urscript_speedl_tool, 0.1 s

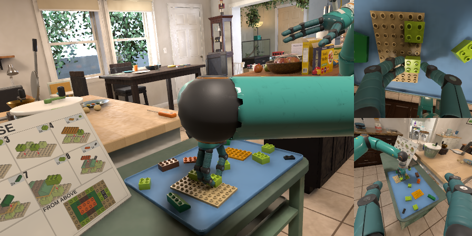R 373 9 762, -91 37 -17, -25 -18 95, 126, tips 0 -75 146, 12 74 147, -12 74 147. L 67 348 618, -2 100 -5, 68 5 73, 32, tips 0 24 145, 12 -25 146, -12 -25 146. Base. Camera 1182, -3 27 96, 99 10 0

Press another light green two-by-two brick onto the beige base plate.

speedl(in_tool([0.000, 0.000, 0.000, 0.00, 0.00, 0.00]), a=5) # right
rq_move(0) # right
set_thumb([0.000, 0.000, 0.000]) # right
set_index([0.000, 0.000, 0.000]) # right
set_middle([0.000, 0.000, 0.000]) # right
speedl(in_tool([0.000, -0.004, -0.088, -0.01, 0.09, -0.05]), a=5) # left
rq_move(171) # left
set_thumb([0.000, 0.010, 0.000]) # left
set_index([0.000, 0.000, 0.000]) # left
set_middle([0.000, 0.000, 0.000]) # left
set_base([0.000, 0.000, 0.00])
